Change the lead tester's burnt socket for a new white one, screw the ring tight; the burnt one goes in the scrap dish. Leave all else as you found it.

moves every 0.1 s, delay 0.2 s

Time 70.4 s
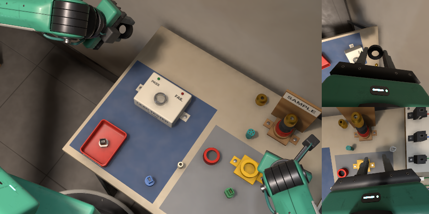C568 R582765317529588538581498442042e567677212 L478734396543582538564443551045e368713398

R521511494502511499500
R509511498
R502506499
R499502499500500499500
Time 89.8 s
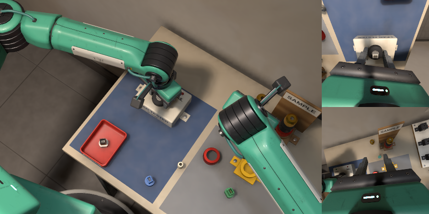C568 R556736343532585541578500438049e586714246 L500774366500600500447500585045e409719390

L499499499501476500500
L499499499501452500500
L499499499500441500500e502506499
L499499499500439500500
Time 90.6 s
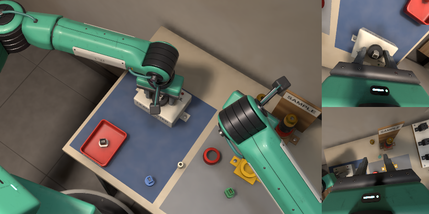C568 R556736343532585541578500438049e586714246 L500774366500600500400500508055e410721389

L499499499500439500500
L499499499501439500500
L499499500501439500500
L499499500500439499500e502507499
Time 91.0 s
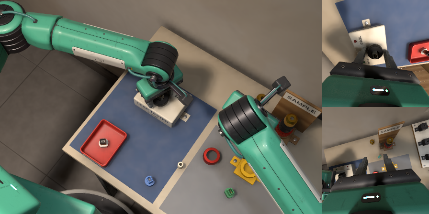C568 R556736343532585541578500438049e586714246 L500774366500600500431500427055e410721389

L499499500500438499500
L499499499500439500500
L499499499500439500500
L499499499500438500500
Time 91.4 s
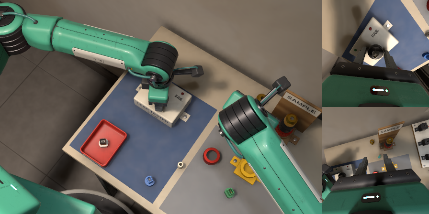C568 R556736344532585541578500438049e586714246 L500774366500600500513500401055e410723389

L498499499501438500500
L499499500501439500500
L499499499500439500500
L499499499500439499500
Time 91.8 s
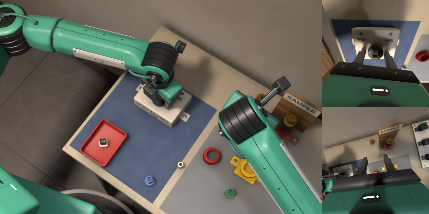C568 R556736343532585541578500438049e586714246 L500774366500600500586500449055e410724389

L499499500500439500500
L499499500500443500500e501507499
Re500499499 L499499499500464500500
L498499499500487500500
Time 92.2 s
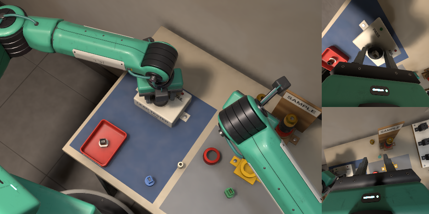C568 R556736343532585541578500438049e586714246 L500774366500600500594500535055e410726389

hold
hold
L499500499500501500478
L499500499500506500500
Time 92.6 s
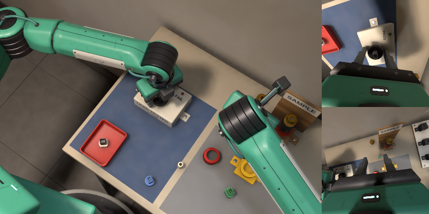C568 R556736343532585541578500438049e586713245 L500774366500600500584500554055e410726389

L499499499500527500500
L499499499500549500500
L499499499500560500500
L499499499500561500500
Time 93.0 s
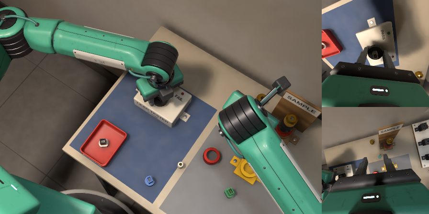C568 R556736344532585541578500438049e586713245 L500774366500600500595500531045e410726389

L498499499500561500500
L498499499500562500500
L498499499500562500500
L498499499500561500500
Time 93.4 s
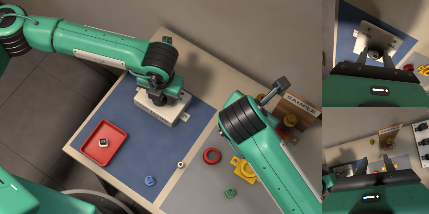C568 R556736343532585541578500438049e586713245 L500774366500600500583500445045e410724389

L498499499500561500500
L498499499500561500500
L498499500500561501500
L497499500500562501500
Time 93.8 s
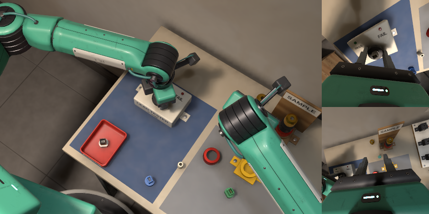C568 R556736343532585541578500438049e586713245 L501774366500600500509500400045e410722389

L498499500500562500500
L498499500500562500500
L498499500500561500500
L498499500500561500500
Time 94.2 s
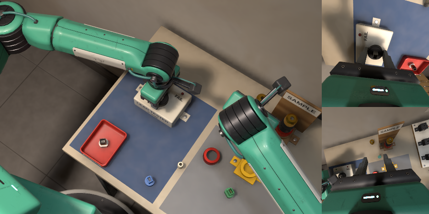C568 R556736343532585541578500438049e586713246 L500774366500600500427500431045e410721389

L498499501500562500500
L498499501500562501500
L498499501500561501500
L499499501500561500500
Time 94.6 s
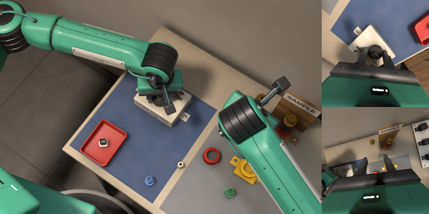C568 R556736343532585541578500438049e586713246 L500774366500600500401500514045e410720389

L499499501500561500500
L499499500501557500510
L499499500501536500500
L499499500500508500500
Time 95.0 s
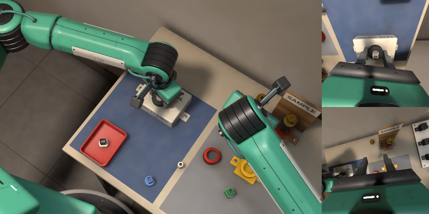C568 R556736343532585541578500438049e586713246 L500775366500600499448500585049e410720390

L499499500500476500500
L499499499500452500500
L499499499500441500500
L499499499500438499500
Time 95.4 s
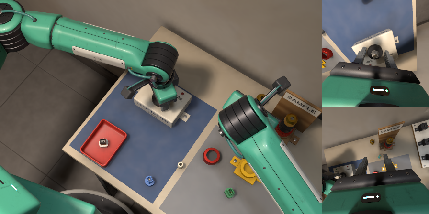C568 R556736344532585541578500438049e586713246 L500775366500600500446500584055e410719389

L499499499500438499500e500504500
L498499499500438500500
L498499500500439500500
L499499500500438500500
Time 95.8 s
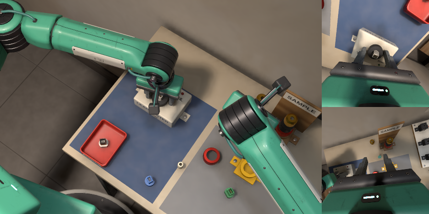C568 R556736343532585541578500438049e586714246 L500775366500600500400500510055e410720389

L499499499500438500500e502505499
L499499499500439500500
L499499499501439500500
L499499500501439500500
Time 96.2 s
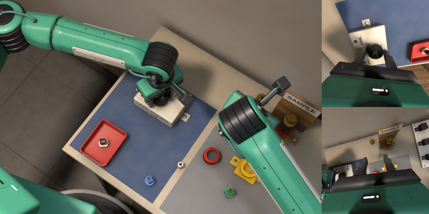C568 R556736343532585541578500438049e586714246 L500775366500600499431499428055e410722389

L499499499501438499500
L499499500500438499500e499507500
L499499500500439499500
L499499500500439500500
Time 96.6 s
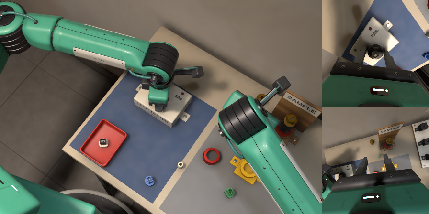C568 R556736343532585541578500438049e586714246 L500775366500600500513500401055e410723389

L498499499500439500500
L498499499500439500500
L499499499500439500500
L499499499500438500500e503508498
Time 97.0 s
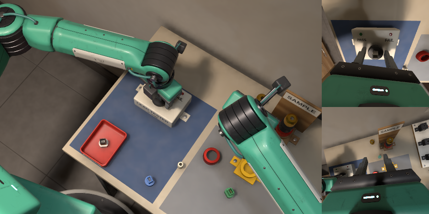C568 R556736343532585541578500438049e586714246 L500774366500600500585500448055e409724389

L499499499500438500500
L499500500501442500500
L499500500501464500500
L499499499500487500500
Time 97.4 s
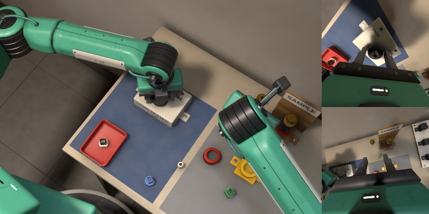C568 R556736343532585541578500438049e586713245 L500774366500600500594500535055e410727389

hold
L499499499500500500500
L499499500
L499499500500500500478
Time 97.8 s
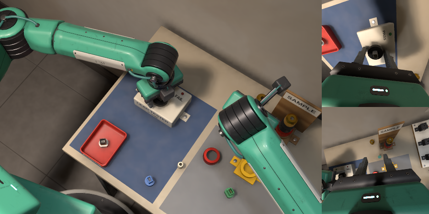C568 R556736343532585541578500438049e586713245 L500775366500600500584500554055e410727389

L499499500500501500500
L499499499500506500500
L499499499500526500500
L499499499500547500500
L499499499500557500500
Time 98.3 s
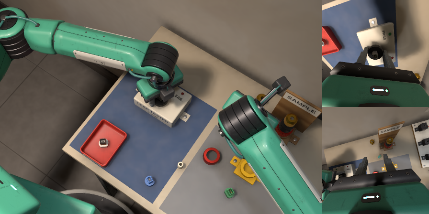C568 R556736343532585541578500438049e586713245 L500775366500600500588500547045e410726389

L498499499500559500500
L498499499500559500500
L498499499500560500500
L498499499500559500500
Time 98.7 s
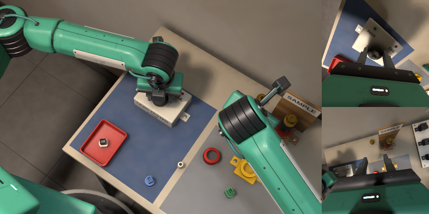C568 R556736343532585541578500438049e586713245 L500775366500600500595500468045e410724389

L498499499500559501500
L498499499500559501500
L498499499500559501500
L498499500500559500500
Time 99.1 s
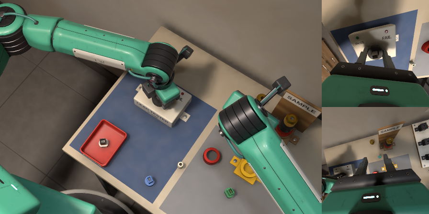C568 R556736343532585541578500438049e586713245 L500775366500600500536500407045e410723389

L498499500500559500500
L498499500500559501500
L498499500500559501500
L498499500500559500500
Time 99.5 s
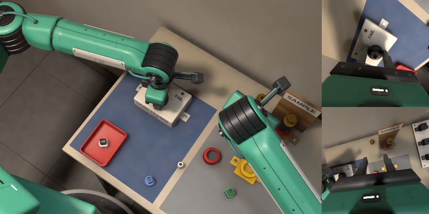C568 R556736343532585541578500438049e586713245 L500775366500600500453500412045e410721389

L498499500500559500500
L498499500500559501500
L498499501500558501500
L498499501500554500500
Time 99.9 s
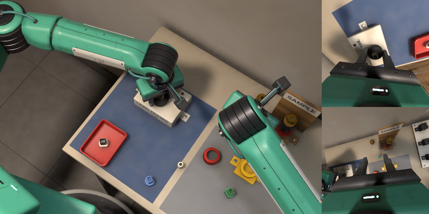C568 R556736343532585541578500438049e586713245 L500775366500600500402500479045e410720389

L498499501500548500500
L499499501500541501500
L499499500501537500500
L499499500501531500500
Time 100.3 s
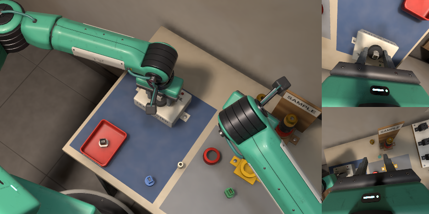C568 R556736343532585541578500438049e586713245 L500775366500600499414501552045e410720389

L499499500501525500500
L499499500500516500500
hold
hold
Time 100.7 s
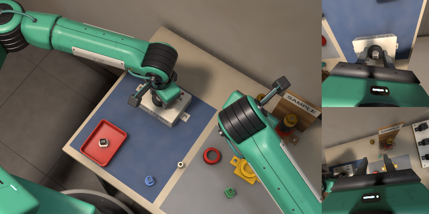C568 R556736343532585541578500438049e586713245 L500775366500600500442500582045e409720390

hold
L498499500501501500517
hold
hold
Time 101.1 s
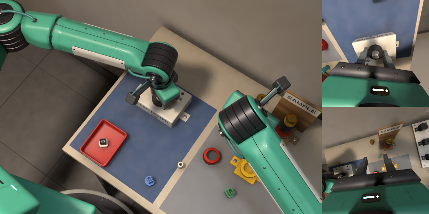C568 R556736343532585541578500438049e586713245 L500775366500600500444500583053e409720390

hold
L499496499
L499491499
L499482499
L498473499500500499500
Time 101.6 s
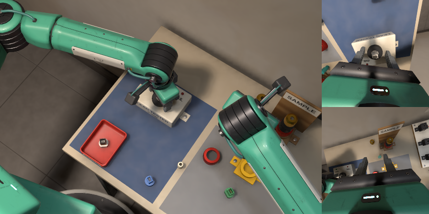C568 R556736343532585541578500438049e586713245 L500774366500600500444500583062e409719390

L493468496503500495500
L485469493506500488500
L478471490509500482500
L474472488511500479500
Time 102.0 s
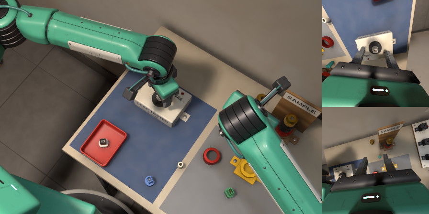C568 R556736343532585541578500438049e586713245 L499763365505600503444500583062e404712392

L474472486511500478500e458495511
L476474487510500479500
L481479489508500483500
L486485492506500488500
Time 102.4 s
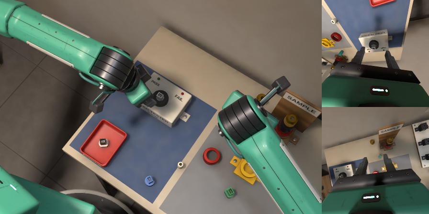C568 R556736343532585541578500438049e586713245 L489751360535592518445505583062e387709396

L492492496504501493500
L496497498
hold
hold
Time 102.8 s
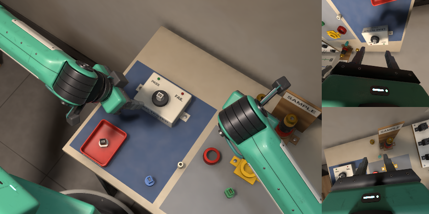C568 R556736343532585541578500438049e586713245 L484746358549583525446506584062e381709397

hold
hold
hold
L499499500
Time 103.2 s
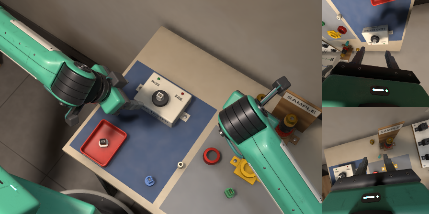C568 R556736343532585541578500438049e586713245 L484746358549584525446506584062e381709397

hold
hold
hold
hold
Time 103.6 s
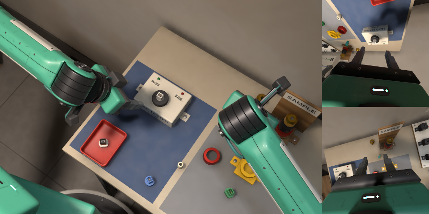C568 R556736343532585541578500438049e586713245 L484746358549584525446506584062e381709397

done
